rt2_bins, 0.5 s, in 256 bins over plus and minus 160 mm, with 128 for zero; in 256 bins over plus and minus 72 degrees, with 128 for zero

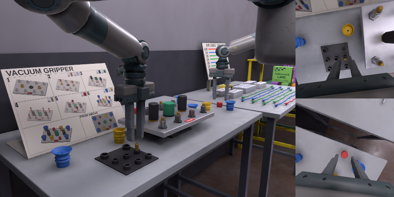R 490 -472 55, 0 0 -100, -98 -21 0, 52. L 403 286 63, 0 0 -100, 0 -100 0, 30. Base. Camera -118 797 340, 66 -72 -21, -74 -68 0

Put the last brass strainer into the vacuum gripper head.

0 128 128 128 128 128 128 151 128 127 113 128 128 128 195 128 128 128
